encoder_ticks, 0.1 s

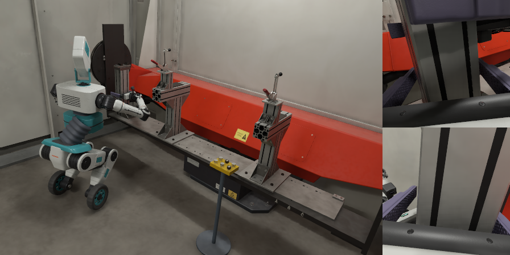R joints 57 31 -58 84 -39 40 -77, 557 60 226, 14 99 1, 99 -14 0, 128. L joints 48 40 -75 106 -52 -21 -73, 579 -10 135, 73 -68 4, -68 -73 -1, 128. Torso joints 38. Base. Camera -1537 -1502 1043, 85 33 -41, 39 -92 7
2700,2400,1388,3005,1600,2499,1173,128,2596,2503,1189,3256,1459,1806,1219,128,38,0,0,2048

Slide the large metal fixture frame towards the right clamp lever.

2702,2415,1370,3057,1620,2494,1153,128,2600,2500,1171,3288,1455,1815,1200,128,38,0,0,2048
